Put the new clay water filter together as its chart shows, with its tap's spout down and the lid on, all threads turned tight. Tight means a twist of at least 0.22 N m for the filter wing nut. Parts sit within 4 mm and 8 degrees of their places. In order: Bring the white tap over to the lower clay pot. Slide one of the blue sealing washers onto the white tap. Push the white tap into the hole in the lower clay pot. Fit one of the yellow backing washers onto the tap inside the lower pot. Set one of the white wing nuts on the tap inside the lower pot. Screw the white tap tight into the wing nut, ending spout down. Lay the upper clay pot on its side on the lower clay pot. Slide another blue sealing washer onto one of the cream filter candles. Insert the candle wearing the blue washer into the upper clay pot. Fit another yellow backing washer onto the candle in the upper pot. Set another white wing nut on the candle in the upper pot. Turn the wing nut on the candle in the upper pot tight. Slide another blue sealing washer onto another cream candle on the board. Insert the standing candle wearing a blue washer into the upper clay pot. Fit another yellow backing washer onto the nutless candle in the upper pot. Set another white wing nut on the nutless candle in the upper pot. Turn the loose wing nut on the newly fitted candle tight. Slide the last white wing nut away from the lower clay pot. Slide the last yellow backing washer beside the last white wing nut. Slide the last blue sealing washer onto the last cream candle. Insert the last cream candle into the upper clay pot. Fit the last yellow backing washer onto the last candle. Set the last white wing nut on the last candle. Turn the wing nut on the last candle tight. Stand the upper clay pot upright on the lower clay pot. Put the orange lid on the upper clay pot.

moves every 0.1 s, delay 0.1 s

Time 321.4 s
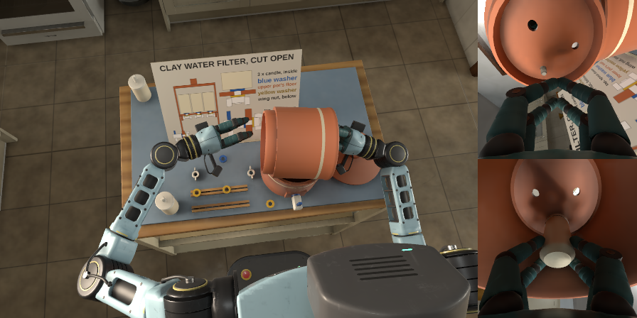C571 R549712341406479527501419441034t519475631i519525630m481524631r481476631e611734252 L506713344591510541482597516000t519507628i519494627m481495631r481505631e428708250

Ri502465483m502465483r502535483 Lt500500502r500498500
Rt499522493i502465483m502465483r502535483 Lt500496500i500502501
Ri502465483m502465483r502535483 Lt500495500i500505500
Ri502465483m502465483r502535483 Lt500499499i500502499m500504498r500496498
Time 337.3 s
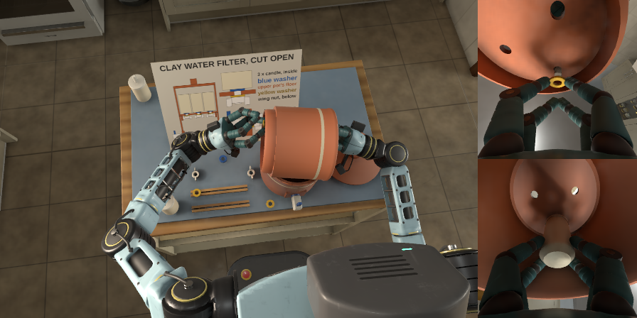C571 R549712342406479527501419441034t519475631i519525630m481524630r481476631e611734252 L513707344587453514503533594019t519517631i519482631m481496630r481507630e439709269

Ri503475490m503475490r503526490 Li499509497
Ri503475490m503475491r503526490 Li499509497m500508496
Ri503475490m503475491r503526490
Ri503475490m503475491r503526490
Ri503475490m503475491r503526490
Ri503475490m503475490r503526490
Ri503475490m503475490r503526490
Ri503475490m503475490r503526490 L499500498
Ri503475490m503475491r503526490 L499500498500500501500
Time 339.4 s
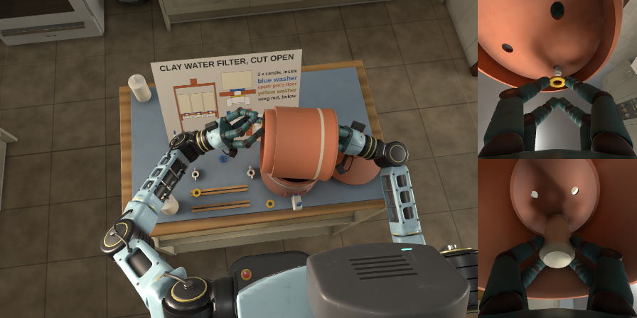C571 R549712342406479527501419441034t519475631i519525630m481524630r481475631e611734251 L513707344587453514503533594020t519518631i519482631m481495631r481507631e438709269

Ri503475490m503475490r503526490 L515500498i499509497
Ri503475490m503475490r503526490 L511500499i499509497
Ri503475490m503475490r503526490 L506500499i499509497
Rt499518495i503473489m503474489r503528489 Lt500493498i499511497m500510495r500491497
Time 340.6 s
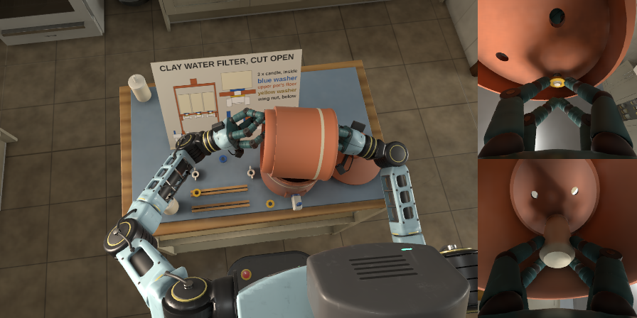C571 R549712341406479527501419441034t519475631i519525630m481524630r481476631e611734251 L516707344588454514502533594019t518517631i519482631m481496631r481506630e439710269

Ri503475490m503475491r503526490 L484499499t500495498i498508497m500508496r500494497
Rt499516496i503475490m503475491r503526490 L488499499i498509497
Ri503475490m503475491r503526490 L493499499i498509497r500493497
Ri503475490m503475490r503526490 Li498509497
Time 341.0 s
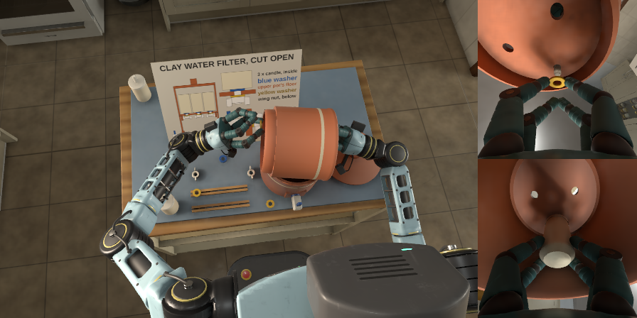C571 R549712342406479527501419441034t519475631i519525630m481524630r481475631e611734251 L512707344588454514502533594020t518517630i519482631m481495631r481507630e438709268

Ri503475490m503475490r503526490 L499499499i498509497
Ri503475490m503475490r503526490 Li498509497
Ri503475490m503475490r503526490 Li498509497
Ri503475490m503475490r503526490 Li498509497
Ri503475490m503475490r503526490 L500499499500501501500i498509497
Ri503475490m503475490r503526490 L500499499500502503500i498509497
Ri503475490m503475490r503526490 L499498499501502505500i498509497
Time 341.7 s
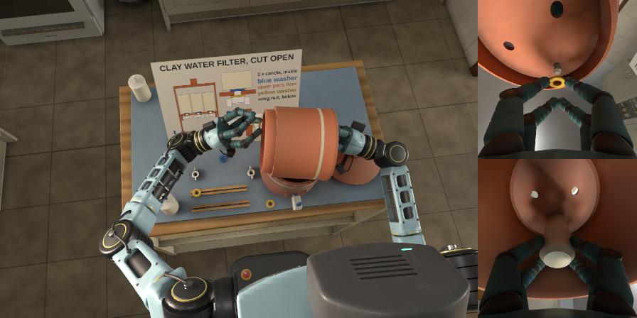C571 R549712342406479527501419441034t519475631i519525630m481524630r481475631e611734251 L511707344588454514502533594020t518517630i519482631m481495631r481507630e438708268

Ri503475490m503475490r503526490 L499498499501502505500i498509497
Ri503475490m503475490r503526490 L499499499501502504500i498509497
Ri503475490m503475490r503526490 L500499499i498509497
Ri503475490m503475490r503526490 Li498509497
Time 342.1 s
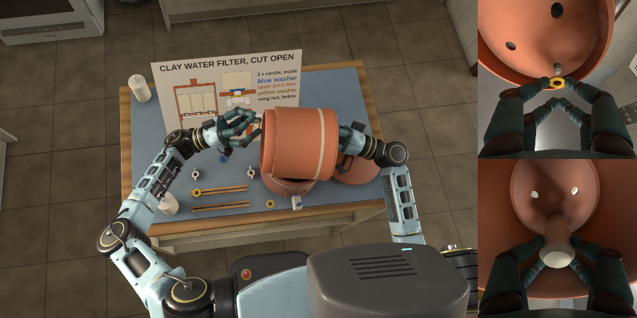C571 R549712342406479527501419441034t519475631i519525630m481524630r481475631e611734251 L511707344590458511503532595020t518517630i519482631m481495631r481507630e437707269

Ri503475490m503475490r503526490 Li497509497
Ri503475490m503475490r503526490 Li497509497
Ri503475490m503475490r503526490 Lt501495499i497509497
Ri503475490m503475490r503526490 L501499499i497509497
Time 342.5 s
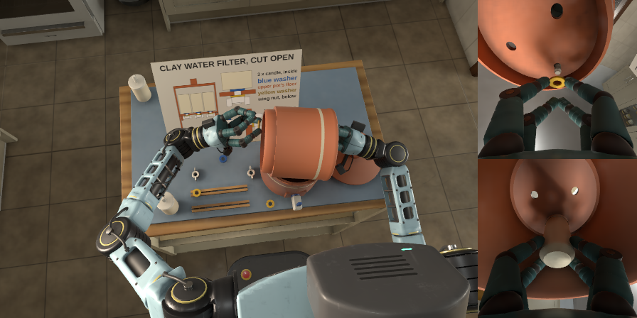C571 R549712342406479527501419441034t519475631i519525630m481524630r481475631e611734251 L511707344591459511503532595020t518517630i519482631m481495631r481507630e436706270

Ri503475490m503475490r503526490 L505500498i497509497
Ri503475490m503475490r503526490 L510500498i497509497
Ri503475490m503475490r503526490 L515500498i497509497
Ri503475490m503475490r503526490 L517500498i497509497
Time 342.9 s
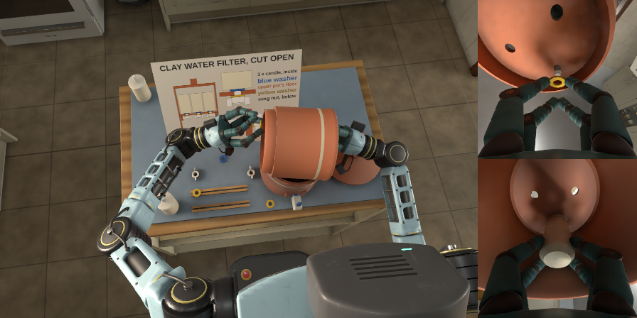C571 R549712342406479527501419441034t519475631i519525630m481524630r481475631e611734251 L512707344591459511503532595020t519518631i519482631m481495631r481507630e437707270

Ri503475490m503475490r503526490 L516500498i497509497
Ri503475490m503475490r503526490 L512500499i497509497
Ri503475490m503475490r503526490 L507500499i498509497
Rt499518495i503473489m503474490r503527489 Lt499493498i498511496m500510495r500491496
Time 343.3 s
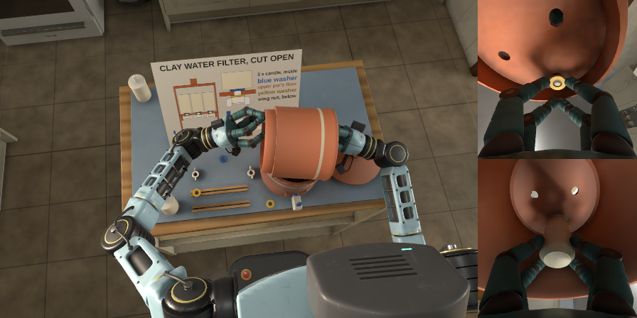C571 R549712342406479527501419441034t519475631i519525630m481524630r481475631e611734251 L517707344590459511503532595020t519518631i519482631m481495631r481507630e439708270

Rt499520493i503470486m503470487r503531486 L505499498500500501500t499492497i498513495m500512493r500490495
Rt499523492i503467484m503467485r503534484 Lt500491497i498515495m500514493r500488495
Ri503465483m503466484r503535483 Lt500490497i498517494m500516492r500486494
Rt499523492i503465483m503466483r503535483 Lt500489496i498519493m500518491r500485493
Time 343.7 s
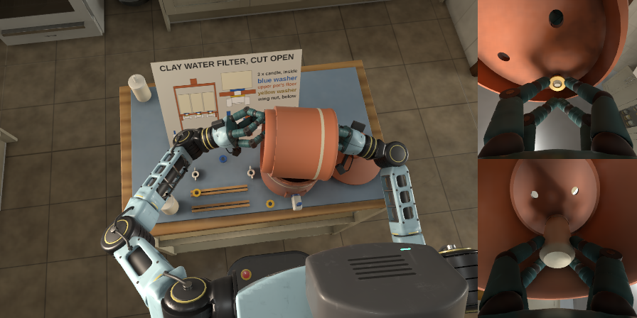C571 R549712342406479527501419441034t519475631i519525630m481524630r481476631e611734251 L517708344591459511503532595019t519517631i519482631m481495631r481506629e439708270

Ri503465483m503466483r503535483 L503499499t500488496i498519492m500519490r500484492
Ri503465483m503466484r503535483 L501499499i498519492
Ri503465483m503466484r503535483 L497499499i498519492
Ri503465483m503466484r503535483 L492499499i498519492
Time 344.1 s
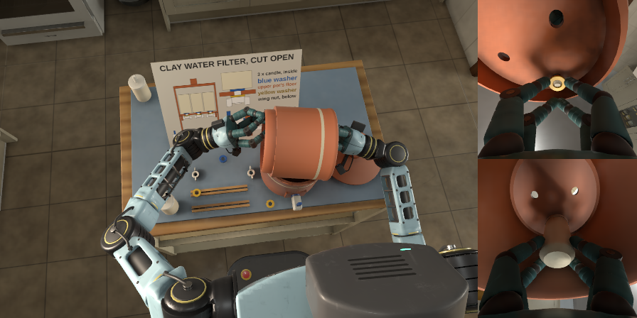C571 R549712341406479527501419441034t519475631i519525630m481524630r481476631e611734251 L517708344591459511503532595019t518517631i519483631m481495631r481506629e439708270

Rt499522493i503467484m503467485r503534484 L486499499t500489496i498517493m500516491r500486493
Rt499516496i503475490m503476491r503526490 L484499499t500493498i497511496m500511495r500491496
Ri503475490m503476491r503526490 L485498499t500495498i497508497m500508496r500494497
Ri503475490m503476491r503526490 L490498499i497509497
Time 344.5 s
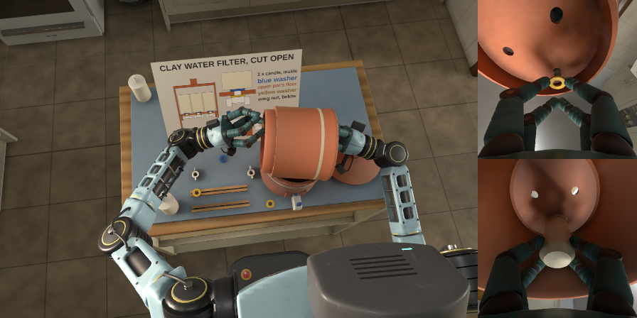C571 R549712342406479527501419441034t519475631i519525630m481524630r481476631e611734251 L513708344591460511503532595019t519517631i519482631m481495631r481507630e437707270

Ri503475490m503476491r503526490 Li497509497r500493497
Ri503475490m503476491r503526490 Li497509497
Ri503475490m503476491r503526490 Li497509497
Ri503475490m503476491r503526490 Lt500495499i497509497
Ri503475490m503476491r503526490 Li497509497
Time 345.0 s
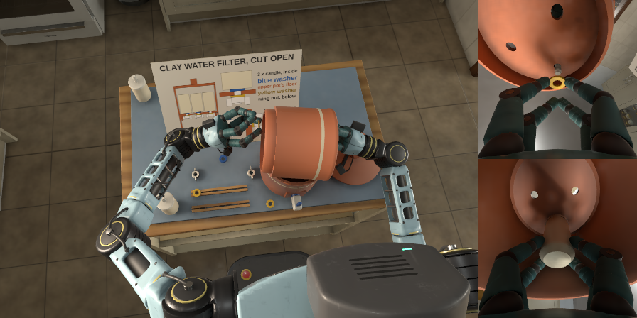C571 R549712342406479527501419441034t519474631i519525630m481524630r481475631e611734251 L511707344591460511503532595020t519518630i519482631m481495631r481507630e436706269

Ri503475490m503476491r503526490 L503500499500500498500i497509497
Ri503475490m503476491r503526490 L509500500499500495500i497509497
Ri503475490m503476491r503526490 L513500500499500492500i497509497e512508506
Ri503475490m503476491r503526490 Li497509497
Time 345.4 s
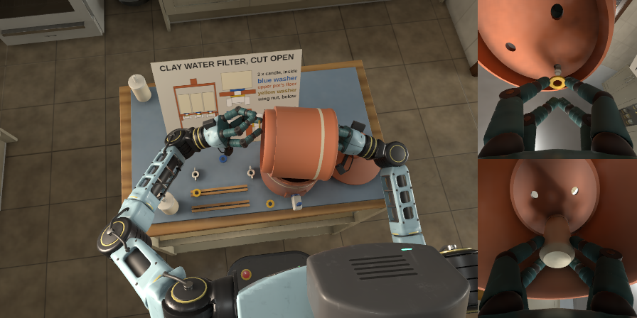C571 R549712342406479527501419441034t519474631i519525630m481524630r481475631e611734251 L512707344590458511504532595020t519518631i519482631m481495631r481507630e437707270

Rt499517495i503475490m503476491r503526490 L507500499i497509497
Ri503475490m503476491r503526490 L505500498500499498500i497509497
Ri503475490m503476491r503526490 L505500498500499497500i497509497
Ri503475490m503476491r503526490 L506500498499499496500i497509497
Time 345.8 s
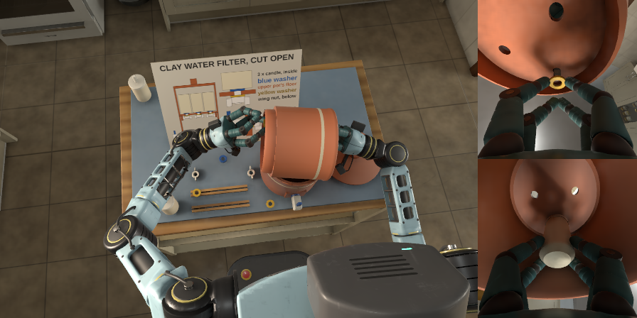C571 R549712342406479527501419441034t519475631i519525630m481524630r481475631e611734252 L515707345588453511505533594020t519518631i519482631m481495631r481507630e440709271

Ri503475490m503476491r503526490 L505501498499498494500i497509497
Ri503475490m503476491r503526490 L505501498499497492500i497509497
Ri503475490m503476491r503526490 L504501498500496490500i497509497
Ri503475490m503476491r503526490 L504501498500496489500i497509497
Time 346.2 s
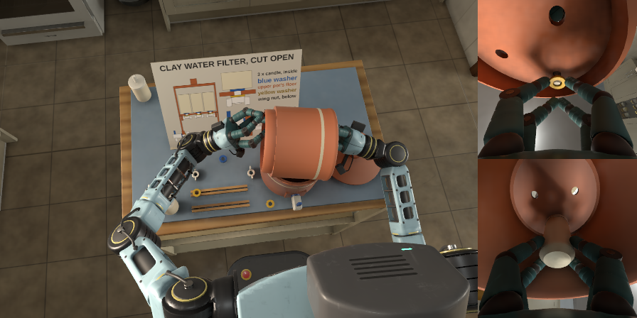C571 R549712342406479527501419441034t519475631i519525630m481524630r481475631e611734251 L516708345584448514505533594020t519518631i519482631m481495631r481507630e442711270

Ri503475490m503476491r503526490 L504502497500496490500i497509497
Ri503475490m503476491r503526490 L503501498500498493500i497509497
Ri503475490m503476491r503526490 Li497509497
Rt499519494i503471488m503472489r503529488 Lt501493498i497510497m500510495r500491496
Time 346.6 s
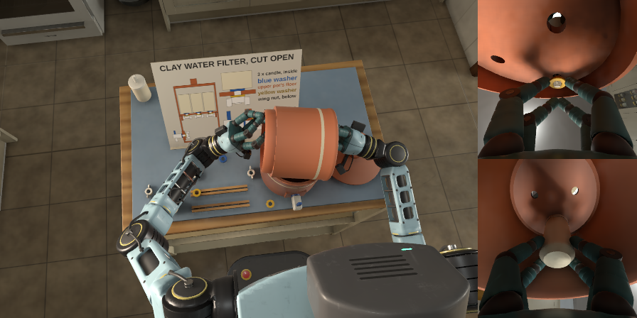C571 R549712342406479527501419441034t519475631i519525630m481524630r481475631e611734251 L517708344578439517505533594020t518518631i519482631m481495631r481507630e445715269

Ri503472488m503472489r503529488 Lt501494498i497509497m500509496r500492497
Rt499517495i503475490m503476491r503526490 Li496508497m500508496r500493497
Ri503475490m503476491r503526490 Lt500495499i497507498m500507497r500494498
Ri503475490m503476491r503526490 Lt500498500i499503499m500503499r500497499
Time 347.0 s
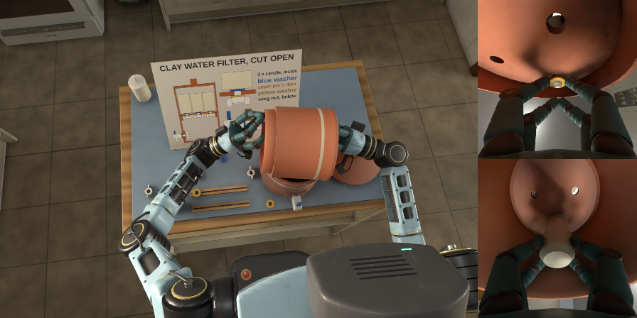C571 R549712342406479527501419441034t519475631i519525630m481524630r481476631e611734251 L517708344577438517506533594020t519518631i519482631m481496631r481507630e446715269

Ri503475490m503476491r503526490 Lt500501500i500499500m500499500r500501500
Ri503475490m503476491r503526490 Lt500503500i500498500m500497500r500503500
Ri503475490m503476491r503526490 Lt500505500i500496500m500496500r500505500
Ri503475490m503476491r503526490 Lt500509500i500492500m500483500r500513500
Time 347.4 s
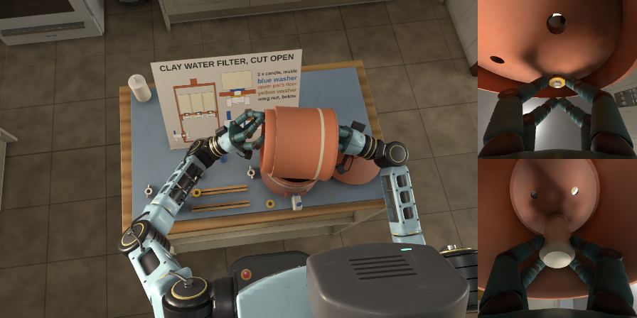C571 R549712341406479527501419441034t519475631i519525630m481524630r481475631e611734251 L517708344577438517506533594023t519519631i519480631m481494631r481509630e446715269

Ri503475490m503476491r503526490 Lt500510500i500494500r500512500
Ri503475490m503476491r503526490 Lt500508500i500499500r500511501
Ri503475490m503476491r503526490 L500499499t500503500i500502500r500510501
Ri503475490m503476491r503526490 L497499499t500496500r500508501
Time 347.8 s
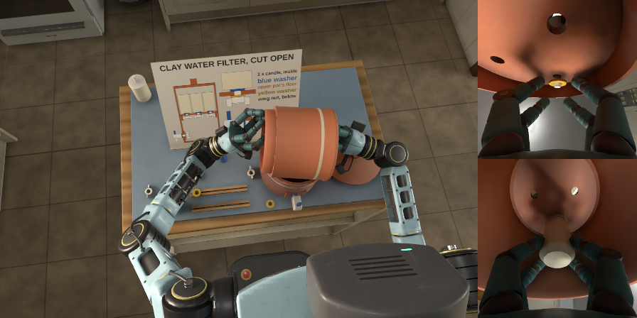C571 R549712342406479527501419441034t519475631i519525630m481524630r481475631e611734251 L517708344577438517506533594039t519529631i519474631m481479631r481519630e446715269

Ri503475490m503476491r503526490 L492499499t500494500r500505501
Ri503475490m503476491r503526490 L481499500499498500500r500500501
Ri503475490m503476491r503526490 L470499501497496501500r500498500
Ri503475490m503476491r503526490 L459499504493490504500
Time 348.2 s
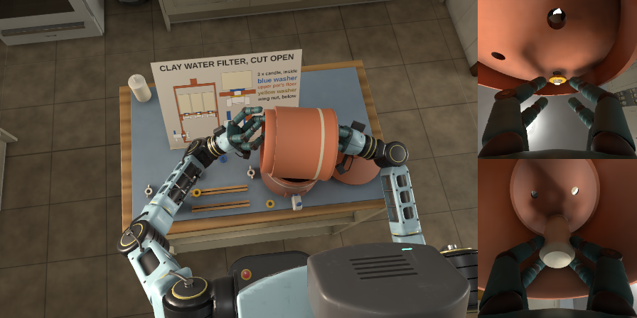C571 R549712342406479527502419441034t519475631i519525630m481524630r481475631e611734252 L515708344577438517505533594032t519524631i519476631m481477631r481526631e445715269

Ri503475490m503476491r503526490 L452498507488482507500
Ri503475490m503476491r503526490 L446497511482474511500
Ri503475490m503476491r503526490 L443497512476468515500
Ri503475490m503476491r503526490 L445500511472466518500
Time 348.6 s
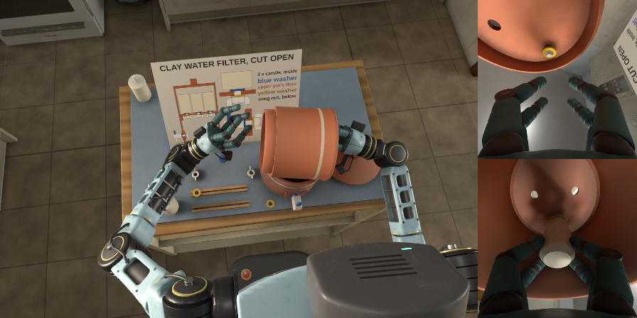C571 R549712342406479527502419441034t519475631i519525630m481524630r481475631e611734252 L501708348576447537487543589031t519524631i519476631m481477631r481524631e434711259

Ri503475490m503476491r503526490 L449505508468467521500
Rt499519494i503471488m503472489r503529488 L459516500466470523500
Rt499522492i503468485m503469486r503532485 L470528492464474524500
Rt499524492i503465483m503466484r503535483 L480539483461478525500
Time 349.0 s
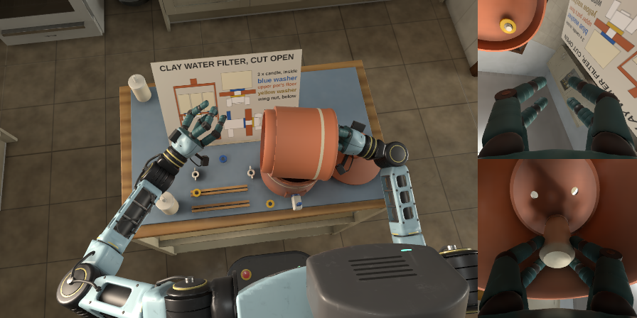C571 R549712341406479527501420441034t519475631i519525630m481524630r481476631e611734252 L483710352563481575448561559031t519524631i519476631m481477631r481524631e421698243

Ri503465483m503466484r503535483 L486547477459482525500e503506470
Rt499521493i503468485m503469486r503532485 L487550474458486526500e504507485
Rt499516495i503474489m503475490r503526489 L487552475457489526500
Ri503475490m503476491r503525490 L486552477456493526500
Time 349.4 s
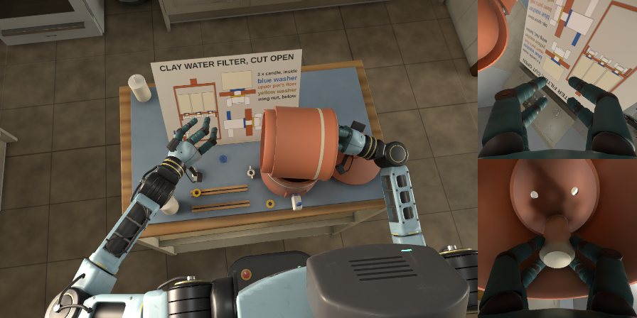C571 R549712341406479527501420441034t519475631i519525630m481524630r481476631e611734252 L477725347543532584422559518031t519524631i519476631m481477631r481524631e420697232

Ri503475490m503476491r503526490 L486553478455496525500
Ri503475490m503476491r503526490 L486553478454500524500
Ri503475490m503476491r503526490 L487553478453503523500
Ri503475490m503476491r503526490 L489551479454507522500
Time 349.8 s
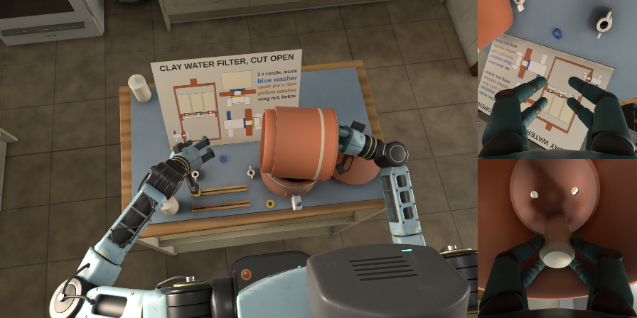C571 R549712342406479527501419441034t519475631i519525630m481524630r481476631e611734252 L472743339523577560408537489031t519524631i519476631m481477631r481524631e421699240

Ri503475490m503476491r503526490 L491548481456509520500
Ri503475490m503476491r503526490 L493539484463509516500
Ri503475490m503476491r503526490 L496529488472507512500
Ri503475490m503476491r503526490 L498517493483505507500
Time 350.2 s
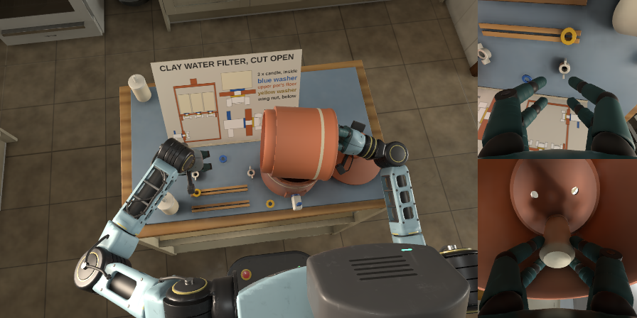C571 R549712342406479527501419441034t519475631i519525630m481524630r481476631e611734252 L468760332507599515401509486031t519524631i519476631m481477631r481524631e428706256

Ri503475490m503476491r503526490 L499509496491502504500
Ri503475490m503476491r503526490 L500503498
Ri503475490m503476491r503526490 L501500499499500501500
Ri503475490m503476491r503526490
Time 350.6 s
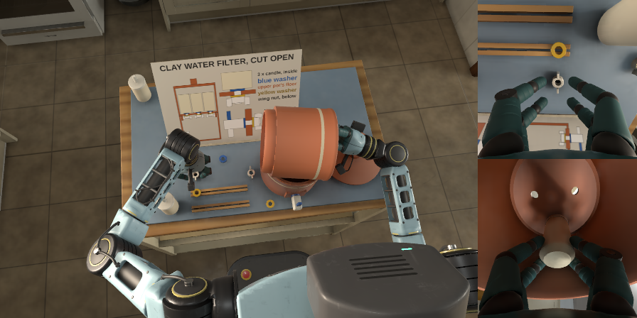C571 R549712342406479527501419441034t519475631i519525630m481524630r481476631e611734251 L467764330501600500401501489031t519524631i519476631m481477631r481524631e432707261

Ri503475490m503476491r503526490
Ri503475490m503476491r503526490 L500502499t500496500i500505500m500506500r500495500
Ri503475490m503476491r503526490 L500506499
Ri503475490m503476491r503526490 L499511499t500496500i500505500r500495500
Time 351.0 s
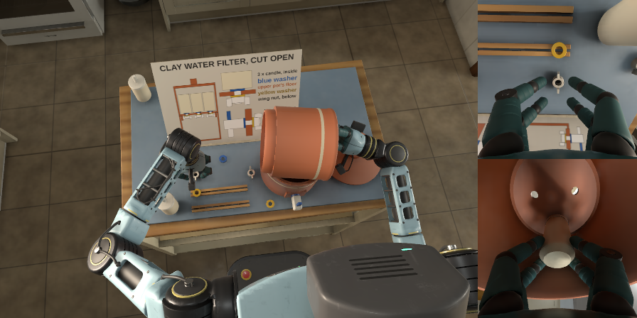C571 R549712342406479527501419441034t519475631i519525630m481524630r481476631e611734251 L467764330500600500401500489029t519523631i519477631m481478631r481523631e432707262

Ri503475490m503476491r503526490 L499518500i500503499m500503499r500497499
Ri503475490m503476491r503526490 L499521500t500492498i500512496m500512496r500488496
Ri503475490m503476491r503526490 L500519499t500499499i500502499m500503499r500497499
Ri503475490m503476491r503526490 L500514499t500494498i500510497m500510497r500490497
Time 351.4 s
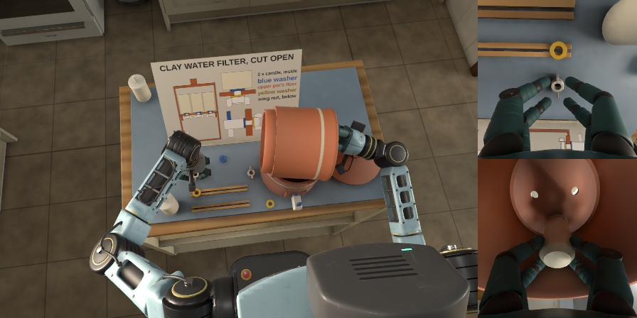C571 R549712342406479527501419441034t519475631i519525630m481524630r481476631e611734252 L467769330500600500401500489017t519517630i519484630m481485630r481516630e433709261

Ri503475490m503476491r503526490 Lt500502501i500496502m500495502r500504502
Ri503475490m503476491r503526490 Lr500505502
Ri503475490m503476491r503526490
Ri503475490m503476491r503526490
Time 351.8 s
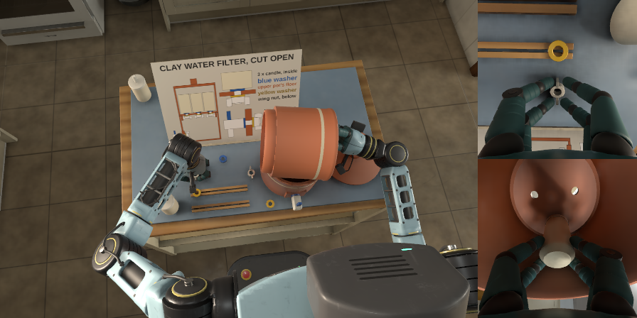C571 R549712342406479527501419441034t519475631i519525630m481524630r481476631e611734252 L467773330500600500401500489014t519516630i519486630m481486630r481514630e434710261

Ri503475490m503476491r503526490
Ri503475490m503476491r503526490 Lt500498500i500503500m500504500r500497500
Ri503475490m504476491r503526490 Lt500496500i500504500m500505500r500496500
Ri503475490m504476491r503526490 Li500504500m500505500r500496500
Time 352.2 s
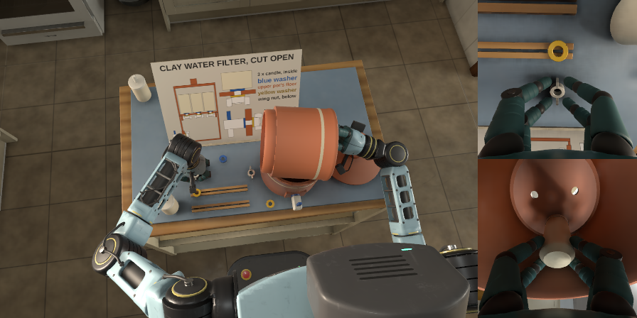C571 R549712342406479527501419441034t519475631i519525630m481524630r481476631e611734252 L467773330500600500401500489015t519516631i519485631m481485631r481515631e434710261

Ri503475490m504476491r503526490 Lt500496500i500504500m500505500r500496500
Ri503475490m504476491r503526490 Lt500496500i500504500m500505500r500496500
Ri503475490m504476491r503526490 Lt500496500i500504500m500505500r500496500
Ri503475490m504476491r504526490 Lt500496500i500504500m500505500r500496500
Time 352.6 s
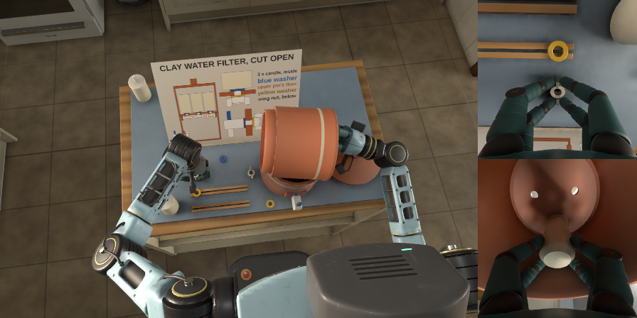C571 R549712342406479527501419441034t519475631i519525630m481524630r481476631e611734252 L467773330500600500401500489005t519511631i519489631m481491631r481511631e434710261

Ri503475490m504476491r504526490 Lt500496500i500504500m500501499r500501500
Ri503475490m504476491r504526490 Lt500499500i500503499m500504498r500497499
Ri503475490m504476491r504526490 Lt500492496i500514493m500516492r500484493
Ri504475490m504476491r504526490 Lt500485491i500525485m500526485r500474485
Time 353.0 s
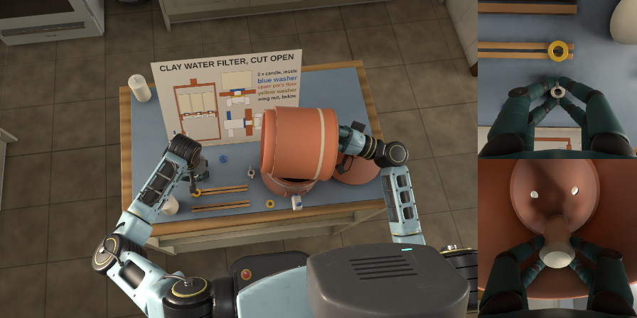C571 R549712342406479527501419441034t519475631i519525630m481524630r481476631e611734252 L467773330500600500401500489001t519509631i519491631m481493631r481510631e434710261

Ri504475490m504476491r504526490 Lt500481489i500529481m500530481r500470481
Ri504475490m504476491r504526490 Li500528482m500529481
Ri504475490m504476491r504526490 Lt499483490
Ri504475490m504476491r504526490 L500497499
Ri504475490m504476491r504526490 L501492499501500500500
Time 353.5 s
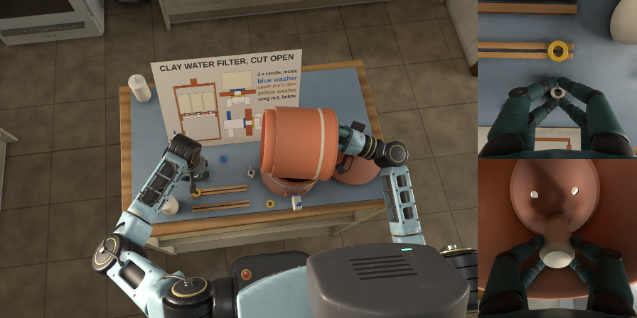C571 R549712342406479527501419441034t519475631i519525630m481524630r481476631e611734252 L467773330500600500401500489000t519507630i519493630m481494631r481508630e434710261

Ri504475490m504476491r504526490 L501485499502499500500
Ri504475490m504476491r504526490 L501476500507495500500
Ri504475490m504476491r504526490 L502468501514491499500
Ri504475490m504476491r504526490 L502463502525484497500
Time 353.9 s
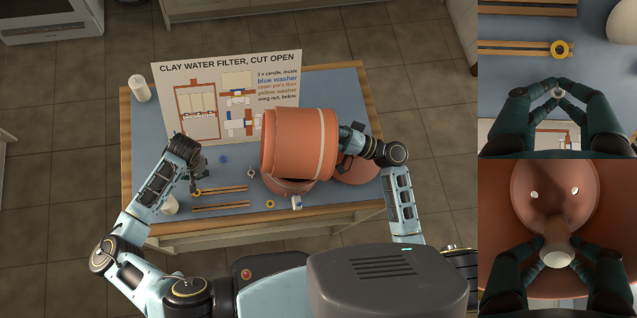C571 R549712342406479527501419441034t519475631i519525630m481524630r481476631e611734252 L467768330500600504401501487000t518507629i519493630m481494631r481508630e433709260

Ri504475490m504476491r504526490 L504459502534479494500
Ri504475490m504476491r504526490 L505458502542477491500e475483449
Ri504475490m504476491r504526490 L506457503546478487500e478481446
Ri504475490m504476491r504526490 L507457504548482484500
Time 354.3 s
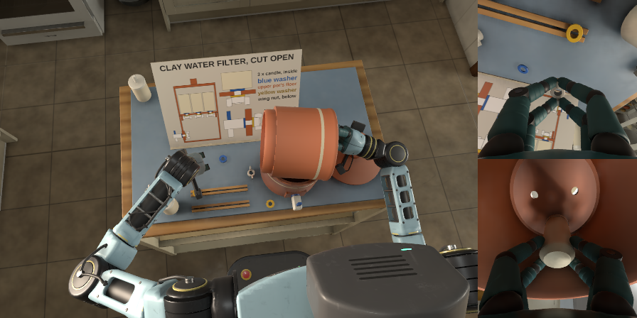C571 R549712341406479527502420441034t519475631i519525630m481524630r481476631e611734252 L468755332501592540407515468000t518507629i519493630m481494631r481508630e425704249

Ri504475490m504476491r504526490 L508456504548487480500
Ri504475490m504476491r504526490 L509456505548494477500
Ri504475490m504476491r504526490 L510457505548501475500e513508440
Ri504475490m504476491r504526490 L509459504545509473500e530527438
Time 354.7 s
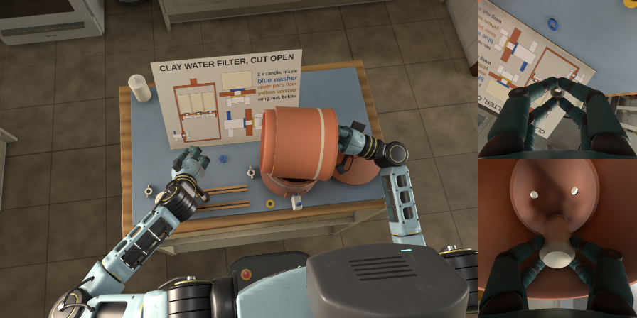C571 R549712341406479527502420441034t519475631i519525630m481524630r481476631e611734252 L470741336508558581419551471000t518507629i519493630m481494631r481508630e420698232

Ri504475490m504476491r504526490 L507462503542515473500
Ri504475490m504476491r504526490 L509467503538523474500
Ri504475490m504476491r504526490 L515471504533530475500
Ri504475490m504476491r504526490 L524475507526538478500t501484491
